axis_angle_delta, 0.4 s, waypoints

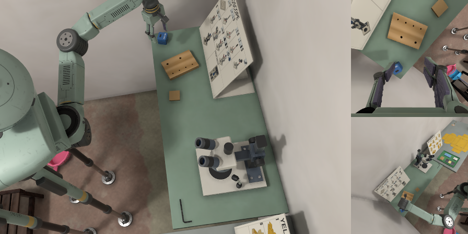R 729 295 185, 3 -5 -100, -95 -31 -1, 70. Base. Camera 459 -617 1295, 11 41 -90, 88 -46 -10

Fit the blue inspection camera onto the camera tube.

position: 2.8 10.0 -9.3; rotation: -0.31 -0.17 0.94 28.6
